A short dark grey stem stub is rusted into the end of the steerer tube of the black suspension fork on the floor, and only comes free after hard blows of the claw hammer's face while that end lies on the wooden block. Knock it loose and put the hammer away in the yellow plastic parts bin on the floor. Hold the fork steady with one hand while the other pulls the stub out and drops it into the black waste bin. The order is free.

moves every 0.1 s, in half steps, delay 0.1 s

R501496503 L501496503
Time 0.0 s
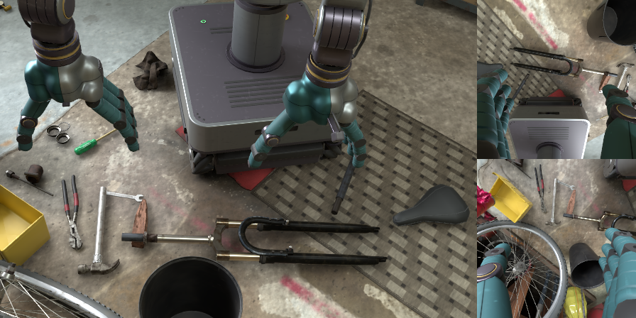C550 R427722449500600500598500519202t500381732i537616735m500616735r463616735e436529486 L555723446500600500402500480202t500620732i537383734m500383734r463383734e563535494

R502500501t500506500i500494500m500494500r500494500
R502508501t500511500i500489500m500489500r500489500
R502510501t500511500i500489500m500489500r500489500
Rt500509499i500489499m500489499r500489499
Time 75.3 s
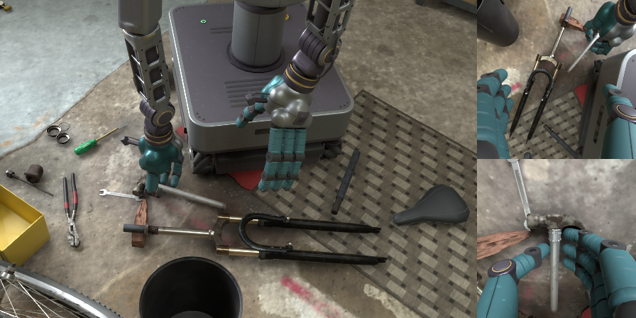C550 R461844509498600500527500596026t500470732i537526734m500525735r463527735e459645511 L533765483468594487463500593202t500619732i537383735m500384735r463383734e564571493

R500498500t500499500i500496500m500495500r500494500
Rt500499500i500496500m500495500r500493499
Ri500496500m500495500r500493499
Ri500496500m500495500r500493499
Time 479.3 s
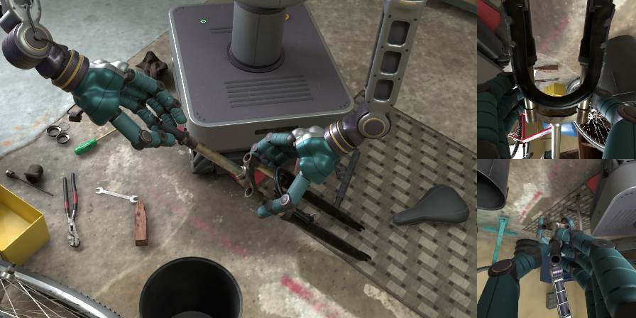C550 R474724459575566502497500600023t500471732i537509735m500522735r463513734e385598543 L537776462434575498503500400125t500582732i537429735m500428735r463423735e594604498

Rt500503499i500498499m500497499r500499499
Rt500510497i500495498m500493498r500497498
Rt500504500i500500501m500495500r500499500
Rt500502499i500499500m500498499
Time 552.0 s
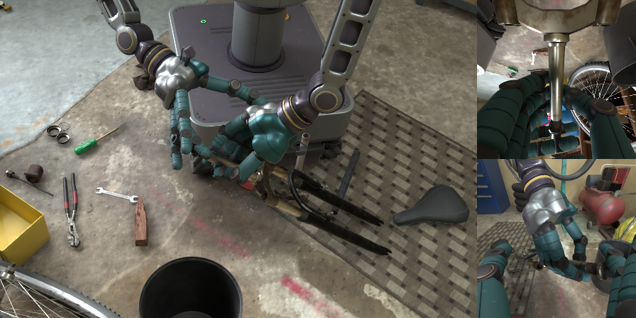C550 R513736477575525438437498423199t500384732i537661710m500611736r463667704e402643602 L508759463436577498504501400000t500515731i537495732m500493735r463494734e578585493

R497508501502498512500
R497504501503498510500m500518492
Rm500519491r500485512 Lr500510496
R499502502m500520491r500485512
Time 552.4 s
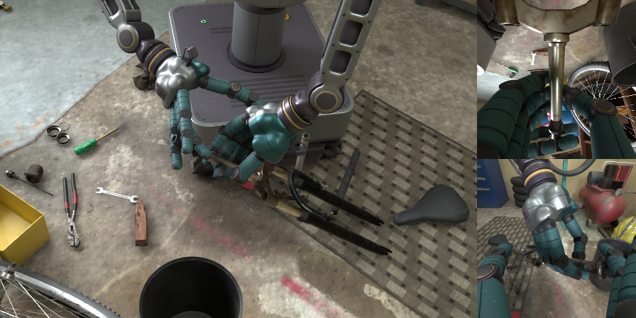C550 R513737477574528438437495422197t500384732i537661710m500610736r463666705e402642602 L508759463436577498504501400000t500515731i537495732m500493735r463494734e578585493

hold
Rm500521491r500486512
Rr500485513
Rm500521491
Rr500484513
R497502501m500521490r500483514
R491498501503498510500m500522490r500482515
R485494500502498512500
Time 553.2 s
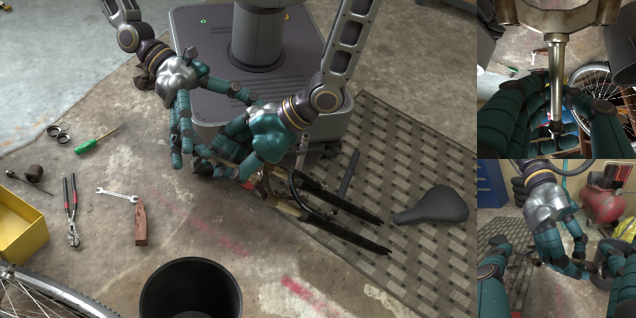C550 R513737477574527438437496422198t500385732i537661710m500611735r463665705e402642602 L508759463436577498504501400000t500516731i537495732m500493735r463493735e579585493

R480490501501498513500
R477490499501500513500m500524489 Lr500511495
R474488500500500515500m500526489 Lm500512495
R472486499499500517500m500528488
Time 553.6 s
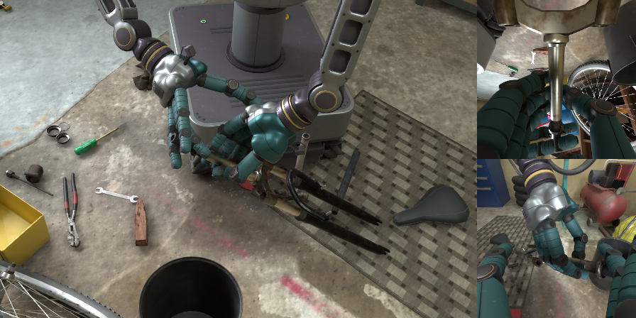C550 R511736477574529440438497422195t500385732i537661710m500608737r463663707e399639601 L507758463436577498504501400000t500515731i537495732m500492735r463493735e578584493

R470484499497502518500m500529487
R470482499496502520500m500531486r500488510
R468482500495504522500m500533485r500490508
R468482500495504522500m500534484r500490508
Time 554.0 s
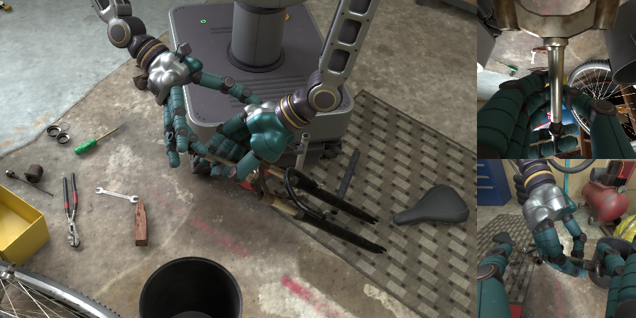C550 R509734477575531442440497420193t500385732i537661710m500606738r463661709e395635598 L507758462436577498504501400000t500515731i537495732m500493735r463494734e578584493

R468484500m500535483r500490508 Li500504499r500509496
R470482499494506519500m500536482r500491507
R474486500494506519500m500537481r500492507
Rm500538481r500492507 Li500505498
